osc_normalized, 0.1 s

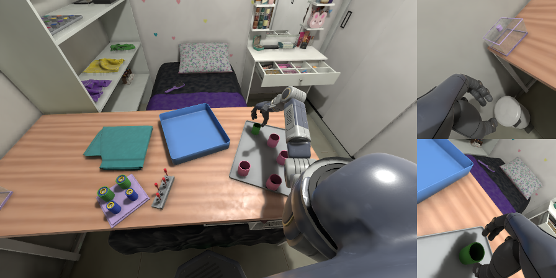R 551 -548 91, -1 1 -100, 100 0 -1, 51, tips 15 14 125, 24 80 125, 6 80 125, -10 40 66, -22 39 60. L 342 493 167, 0 0 -100, -61 -80 0, 29, tips 14 -25 124, 24 -69 125, 6 -69 125, -10 -40 66, -21 -39 60. Base. Head -26 49. Camera 103 -36 664, 59 -29 -75, -44 -90 0

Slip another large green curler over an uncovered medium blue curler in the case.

[-0.001, -0.005, -0.005, -0.004, 0.000, -0.006, -0.06, 0.000, 0.000, 0.000, 0.000, 0.000, 0.000, 0.000, 0.000, 0.000, 0.000, 0.000, 0.000, 0.000, 0.000, 0.000, 0.000, 0.000, 0.000, 0.000, 0.000, 0.000, 0.39, 0.000, 0.000, 0.000, 0.000, 0.000, 0.000, 0.000, 0.000, 0.000, 0.000, 0.000, 0.000, 0.000, 0.000, 0.000, 0.000, 0.000, 0.000, 0.000, 0.000]
